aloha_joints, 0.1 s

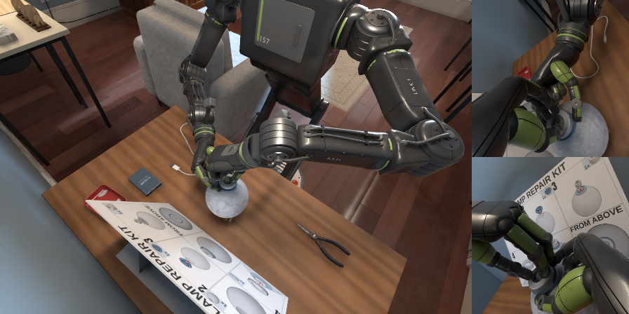R joints 21 18 -48 104 17 -23 89, 474 96 145, 10 96 -25, 99 -9 6, 28, tips 14 17 124, 14 74 125, 6 45 63, -10 43 56, -22 42 51. L joints 75 45 -76 102 92 -62 -28, 472 105 171, 6 5 -100, -18 98 3, 14, tips 17 -34 124, 23 -62 125, 6 -62 125, -10 -40 64, -21 -39 58. Torso joints 405. Base. Camera 737 298 699, -50 -33 -80, -60 80 5
[1.306, 0.781, -1.319, 1.777, 1.608, -1.089, -0.488, 0.14, 0.017, -0.034, 0.124, 0.023, -0.062, 0.125, 0.006, -0.062, 0.125, -0.010, -0.040, 0.064, -0.021, -0.039, 0.058, 0.363, 0.320, -0.830, 1.813, 0.298, -0.408, 1.557, 0.29, 0.014, 0.017, 0.124, 0.014, 0.074, 0.125, 0.006, 0.045, 0.063, -0.010, 0.043, 0.056, -0.022, 0.042, 0.051, 0.405, 0.000, 0.000, 0.000]

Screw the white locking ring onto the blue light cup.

[1.309, 0.665, -1.288, 1.558, 1.836, -1.319, -1.031, 0.11, 0.016, -0.036, 0.124, 0.023, -0.061, 0.124, 0.006, -0.061, 0.124, -0.010, -0.040, 0.061, -0.021, -0.039, 0.055, 0.363, 0.320, -0.831, 1.813, 0.298, -0.408, 1.556, 0.13, 0.015, 0.038, 0.120, 0.017, 0.054, 0.121, 0.007, 0.044, 0.063, -0.011, 0.043, 0.056, -0.021, 0.042, 0.051, 0.405, 0.000, 0.000, 0.000]
